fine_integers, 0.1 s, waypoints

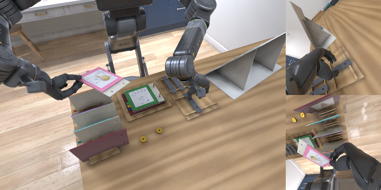R 468 -269 190, -61 71 -34, 22 -26 -94, 0, tips 15 40 124, 23 54 125, 6 54 124, -10 42 56, -22 42 51. L 563 161 48, 0 3 -100, 10 -99 -3, 29, tips 15 -24 124, 24 -69 125, 6 -69 125, -10 -40 66, -21 -39 60. Base. Camera 870 -165 556, -59 18 -79, 30 96 0
46780,-26911,18963,-18277,-6807,4762,0,1499,4037,12392,2350,5416,12522,645,5438,12430,-1044,4217,5592,-2211,4194,5094,56336,16086,4789,-31118,-1573,53,2940,1514,-2440,12423,2389,-6875,12512,611,-6884,12485,-1013,-4026,6637,-2098,-3911,5989,0,0,0

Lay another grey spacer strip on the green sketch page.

46825,-26970,18979,-18259,-6873,4839,0,1813,6452,11261,2069,4128,11965,541,4379,11885,-1019,4202,5615,-2171,4194,5079,56308,16086,1682,-31099,-1526,-2,2857,1527,-2433,12421,2369,-6941,12578,583,-6928,12462,-1022,-4028,6641,-2049,-3940,5917,17,11,6
